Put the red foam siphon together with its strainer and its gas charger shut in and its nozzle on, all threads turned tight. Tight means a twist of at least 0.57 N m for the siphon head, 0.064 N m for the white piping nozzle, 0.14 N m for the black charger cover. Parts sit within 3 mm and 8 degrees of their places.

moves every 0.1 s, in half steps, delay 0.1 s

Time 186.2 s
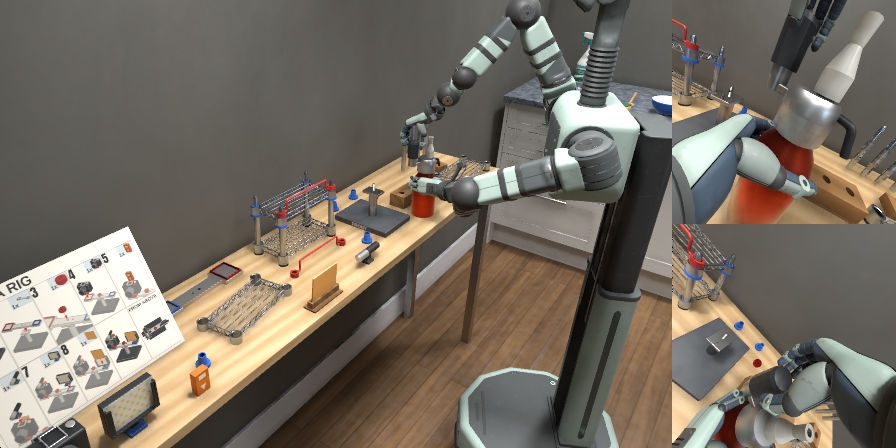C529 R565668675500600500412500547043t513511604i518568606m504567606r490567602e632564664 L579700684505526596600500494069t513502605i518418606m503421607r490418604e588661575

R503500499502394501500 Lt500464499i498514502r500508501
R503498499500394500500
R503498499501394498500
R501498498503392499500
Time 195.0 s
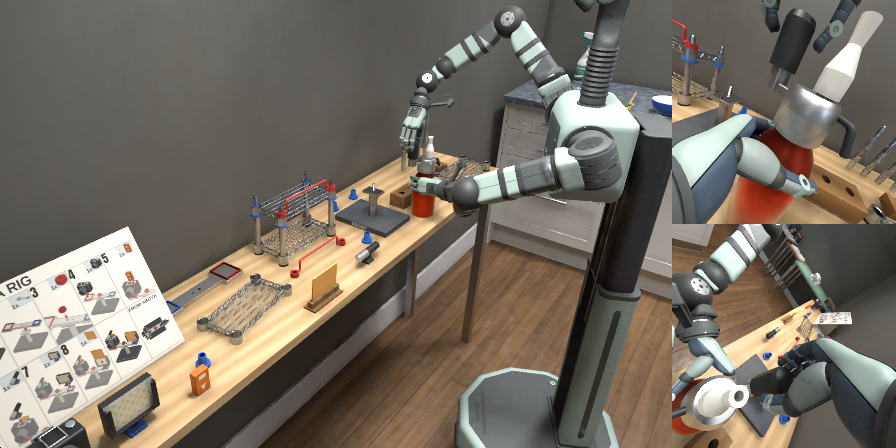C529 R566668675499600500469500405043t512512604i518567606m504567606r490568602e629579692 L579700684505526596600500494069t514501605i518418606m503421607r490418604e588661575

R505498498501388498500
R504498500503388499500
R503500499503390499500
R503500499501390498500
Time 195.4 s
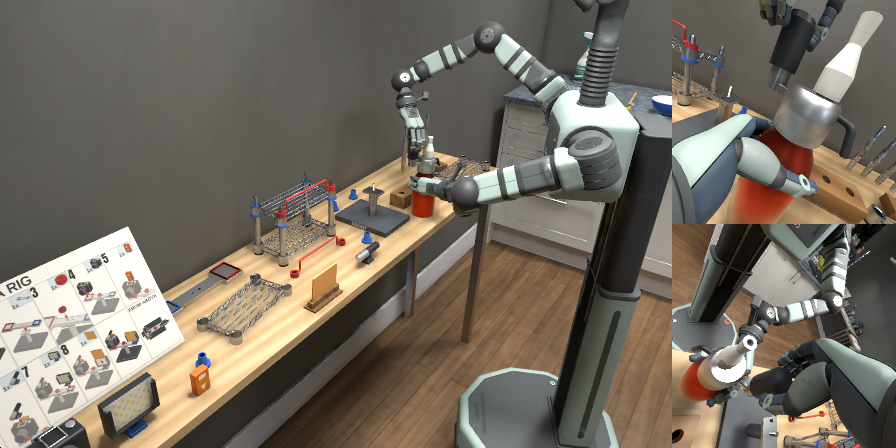C529 R566668676499600500540501409043t512512604i518567606m504567606r490568602e618588690 L579700684505526596600500494069t514501605i518418606m503421607r490418604e588661575

R503498499501390498500
R503498499503390499500t500501501i500499500m500499500r500499500
R503498499503406499500t500504501i500496500m500495500r500496500
R503498497503426499500t500505500i500495500m500494500r500495500e476510449
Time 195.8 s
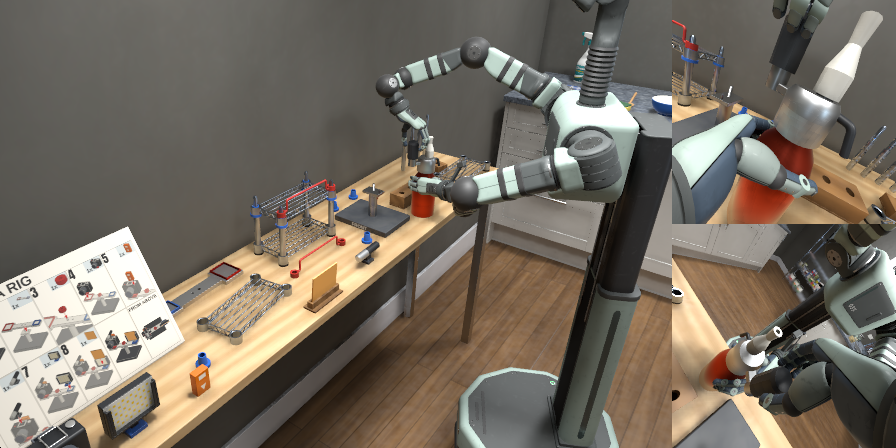C529 R566668676499600500594501466042t512512605i518567606m504566606r490567602e607597680 L579700684505526596600500494069t514501605i518418606m503421607r490418604e588661575

R503498497503456499500t500505500i500495500m500494500r500495500
R503498497502482501500t500505500i500494500m499494500r500495500
R503500499500498500500t500505500i500494500m499494500r500494500
Rt500499500i500494500m500494500r500494500
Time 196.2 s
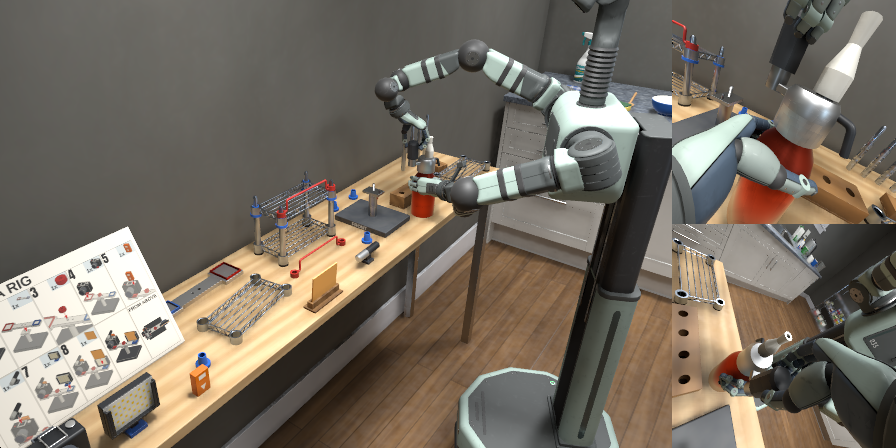C529 R565668676499600500600501494030t513517605i518560606m503559606r490560602e604597673 L579700684505526596600500495069t514501605i518418606m503421607r490418604e588661575

Rt500504499i500497499m500498499r500494500
Rt501517496i500492498m501496498r500494500
R503500497500518500500t503529491i499487496m500493497
R503500497500542500500t503533488i499483494m500490496
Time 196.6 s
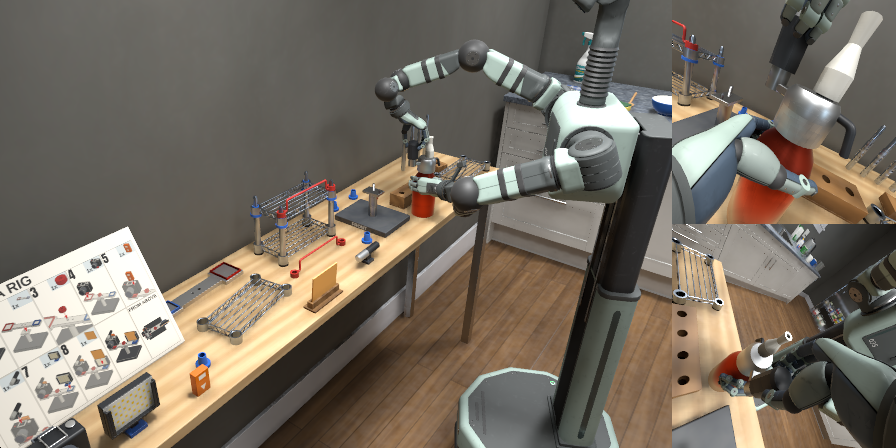C529 R566668676500600500600500492028t512518605i518558606m503558606r490553603e604597673 L579700684506526596600500494069t514501605i518418606m503421607r490418604e588661575

R503498497499570502500t503531489i499482494
R505498498499594502500m501489496
R506498496499606502500t504531488i499482494
R504500495499608502500
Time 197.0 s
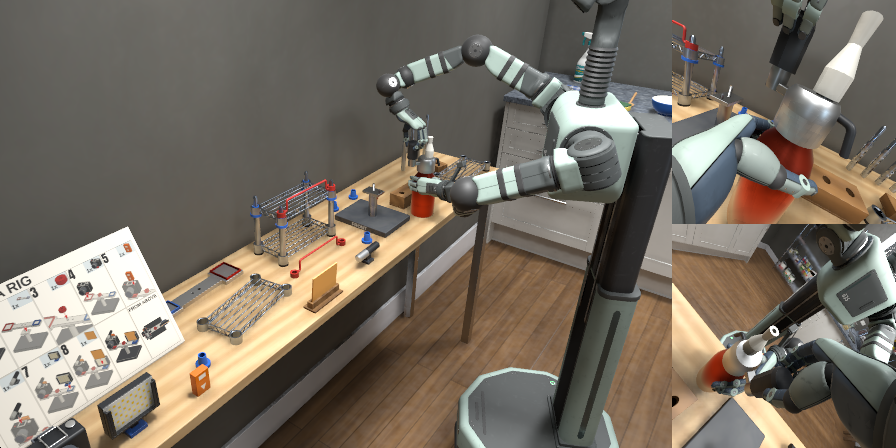C529 R566668676499600500573501432026t512519604i518558605m503558605r490552602e611594684 L579700684505526596600500495069t514501605i518418606m503421607r490418604e588661575

R502500494497608501500
R502498494497610501500
R502498494500610500500
R502500494500608500500
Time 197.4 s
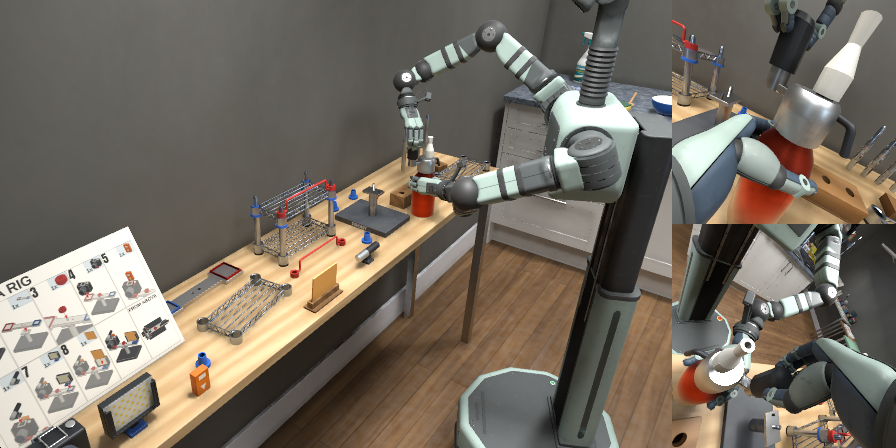C529 R566668676500600500501500400026t512519604i518558605m503558606r490552602e623584691 L579700684505526596600500494069t514501605i518418606m503421607r490418604e588661575

R500500496499608502500
R499500497499608502500e559460510
R499500497499608502500
R499500497499608502500
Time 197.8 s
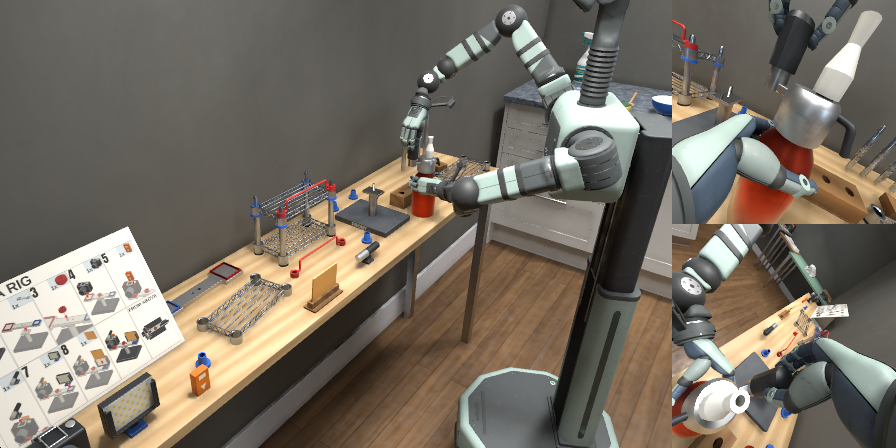C529 R565668675500600500436500423026t512519604i518558605m503558606r490552602e633577693 L579700684506526596600500494069t514501605i518418606m503421607r490418604e588661575

R499500497499608502500
R496498498499608502500
R496498498499608502500
R496500498499606502500
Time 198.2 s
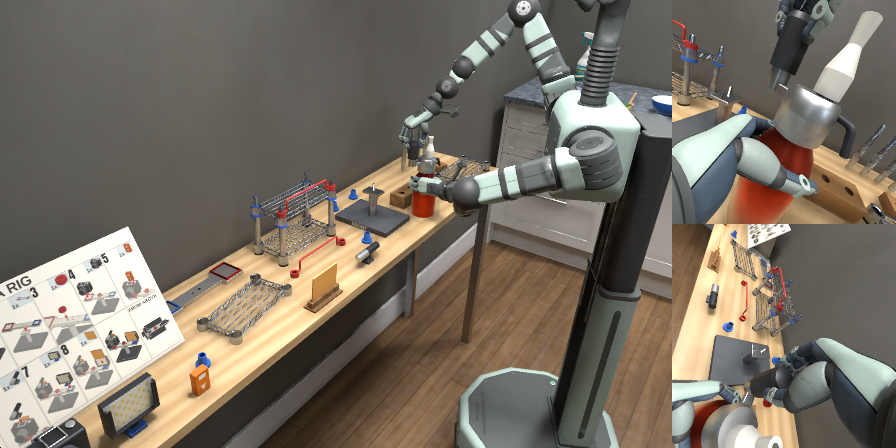C529 R565668675500600500400500501026t513520604i518558605m503558606r490552602e637567680 L579700684506526596600500494069t514501605i518418606m503421607r490418604e588661575

R498498499499606502500
R499498502499608502500
R501498503499610502500
R502498501499610502500
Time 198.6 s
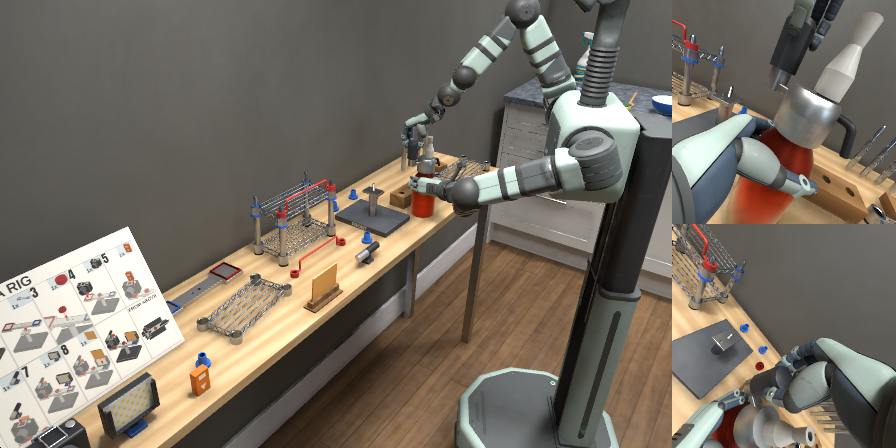C529 R565668675500600500430500571026t513520604i518558605m503558606r490552602e628566656 L579700684506526596600500494069t514501605i518418606m503421607r490418604e588661575

R502500501499610502500
R504500502499612502500
R506500502499610502500
R506500502499610502500
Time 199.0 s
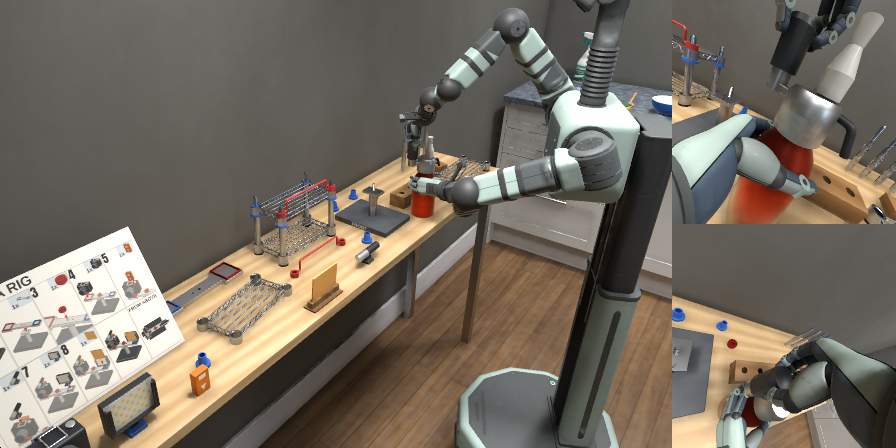C529 R565668676499600500504500600026t513520604i518558605m503558606r490552602e617575645 L579700684506526596600500494069t514501605i518418606m503421607r490418604e588661575

R506500502500610500500
R506500501498608499500
R505500498497594501500
R505500498497572501500
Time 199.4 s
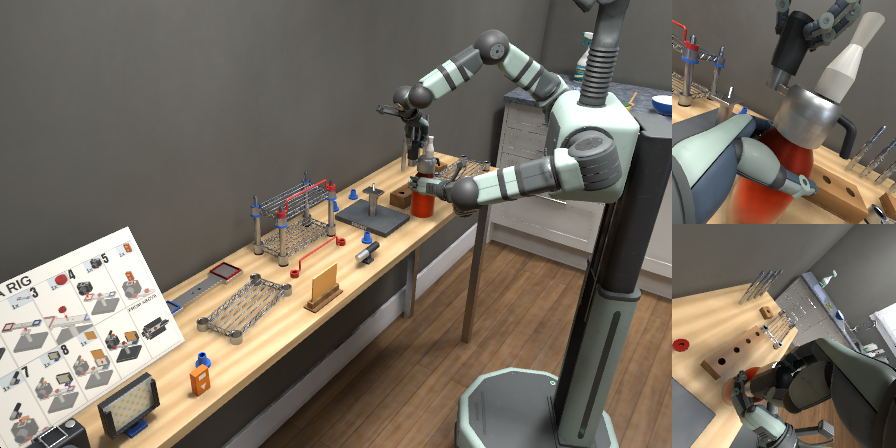C529 R565668676499600500572500569026t513520604i518558605m503558606r490552602e606588644 L579700684505526596600500494069t513501605i518418606m503421607r490418604e588661575

R507500499498556499500
R508500497498552499500
R506500496500552500500
R505502498500552500500t507530489i499481494m501487495
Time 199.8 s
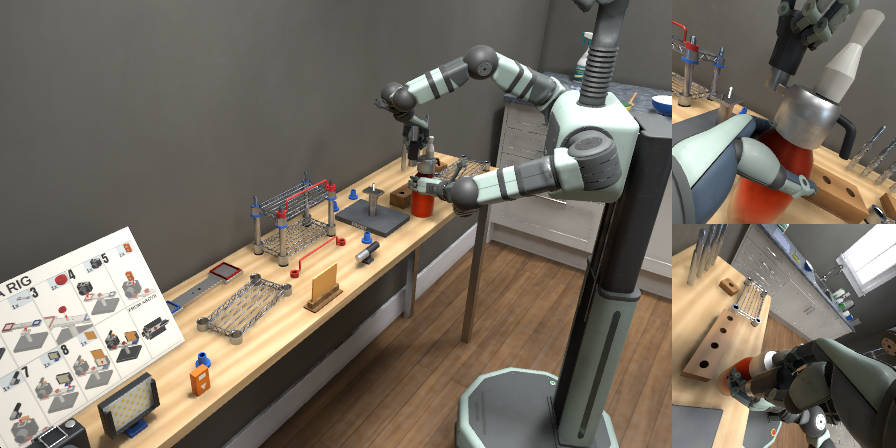C529 R565668676499600500592500539026t509520604i518558605m503559606r490552602e602595643 L579700684505526596600500494069t513501605i518418606m504421607r490418604e588661575

R505502498498542499500e489522515
R505500498498530499500
R505500498499522502500t511531489 Lt500464499i498515502r500506500
R503498499500496500500 L503498499500500500500
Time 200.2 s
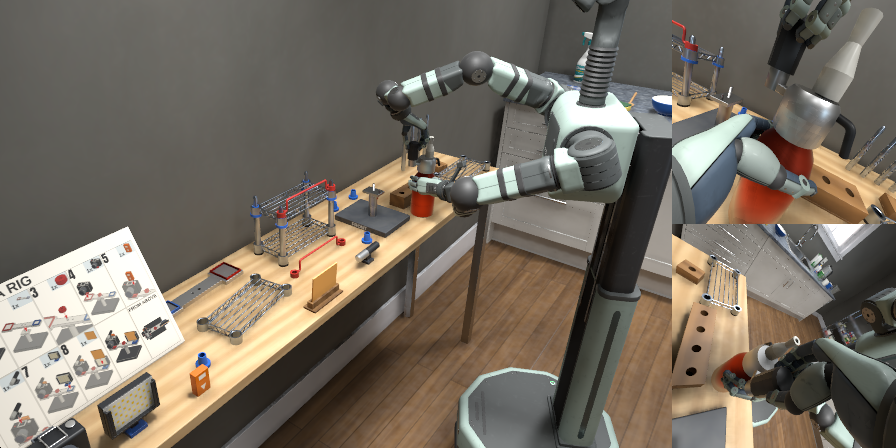C529 R565668676500600501599500513026t507519604i519557605m504559606r490552602e600599645 L579700684506526597600500494069t513501605i518418606m504421607r490418604e588661575

Rt513531488
hold
Lr500508501
R505498498
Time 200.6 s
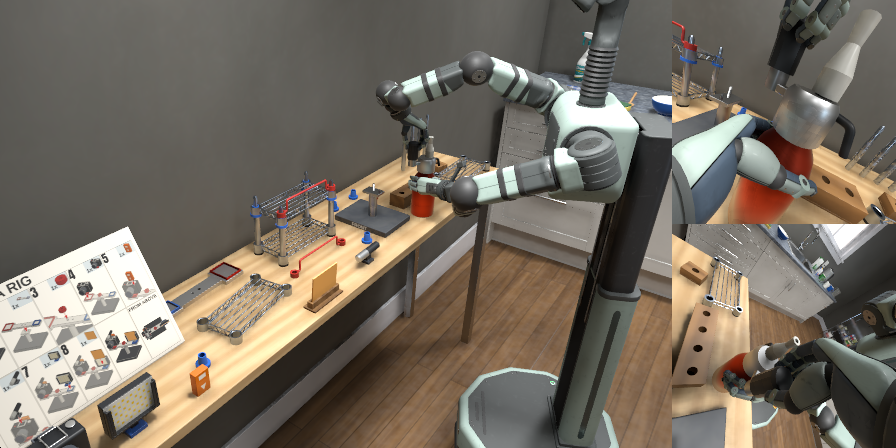C529 R565668676500600500599500517026t509519604i519557605m504558606r490552602e600599645 L579700684506526596600500494069t513501605i517418606m503421607r490418604e587661575

Rt509523493i498487496m500491497 Lt500475501i499511502m500511500r500505501
Rt503507499i499496499m500497499 Lt500493501i500503501m500503500r500501500
R503496497t500499500i500501500m500501500 L502496496t500501500i500500501m500499500r500499500
R503494497r500501500e501496503 L502494496i500501500
R503488497i500501500m500501500r500502500 L503492499t500499501i500502501m500499500r500499500
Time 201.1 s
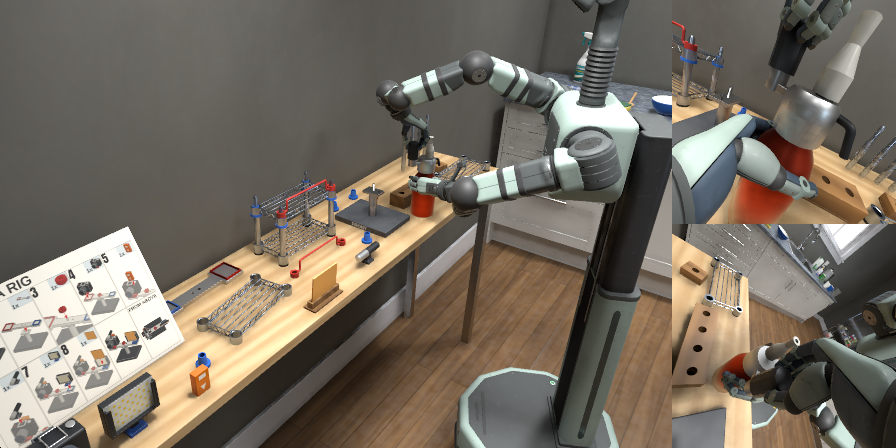C529 R565668676500600500599500517029t509518604i519559606m504559606r490552602e600599645 L579700684506526596600500494074t513504605i517414605m503420607r490417604e587660575

R505464498t500499500m500501500 Lt500498501i500501500m500499500r500499500
R506442496t500497500i500502500m500503500r500504500e516472487 L505494498t500499500i500498499m500496500
R505428498t501494500i500506500m500506500r500509500e522460490 L503494497t500502499i500497499m500493499r500497499
R505426498t502499500i499502500m500502500e521464492 L501494492t500504499i500496499m500492499r500496499
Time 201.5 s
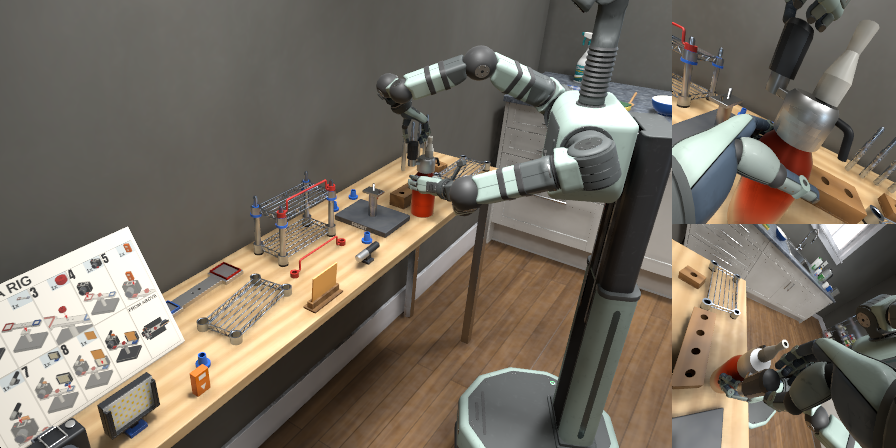C529 R565661676500600500599500517032t509516604i519560606m504561606r490554602e603594644 L579699684506526596600500494077t513506605i517415605m503417607r490416604e587660575

R503432499t503498500i499504499m500503499r500509500e518474493 L500492470m500495499r500496499
R503444499t502496500i499505499m500505499r500509500e513482495 L498488443r500497499
R503466497t502493500i500509500m500509500r500510500e505492498 L496484427t500501500r500498499
Rt501490500i500511500m499511500r500511500e500500500 L499482421
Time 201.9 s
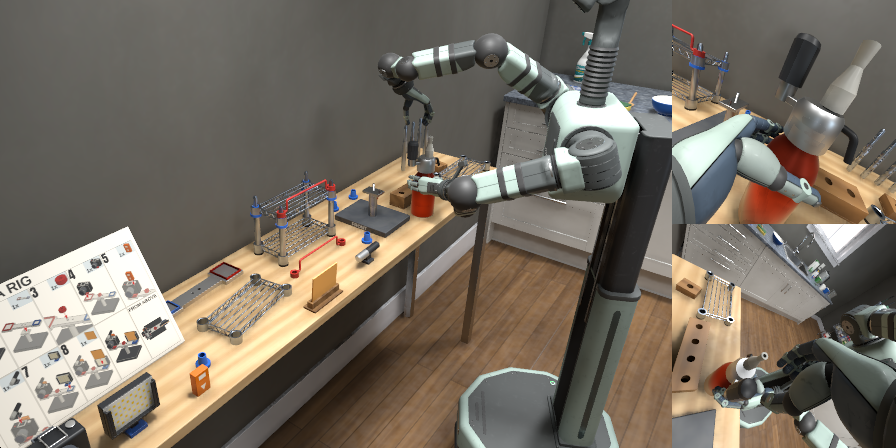C529 R566646676500600500599500516043t512512604i518567605m504567605r490567603e608586642 L578697676506526596600500494080t513510603i517411604m503410606r490411603e583657567

Rt501489500i500511500m500511500r500511499 L499482421
Rt500489500i500511500m500511500r500511499 L499482426
Rt500489500i500510500m500511500r500510500 L500486433
Rt500489499i500509499m500510500r500508500 L502488444
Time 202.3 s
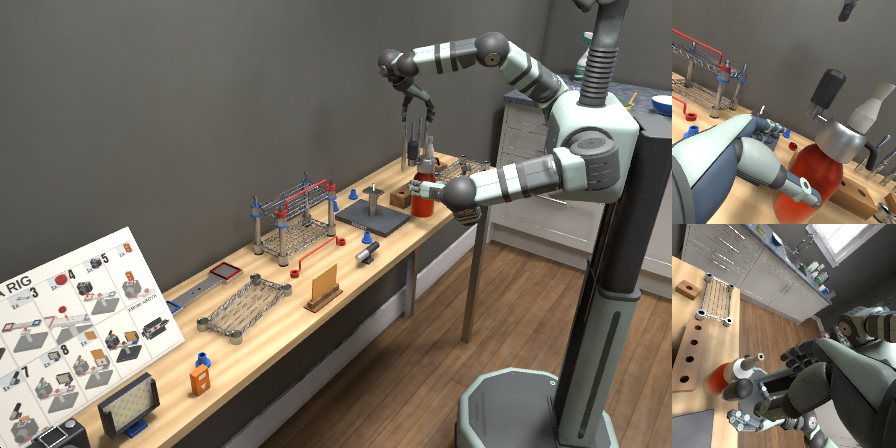C529 R566646676500600500599500516070t512499605i518582605m504581605r490581602e608586642 L577693660506526596600500494080t513510603i517411604m503410606r490410602e578652556

Ri500506499r500506500 L503492468
Rr500505500
hold
hold
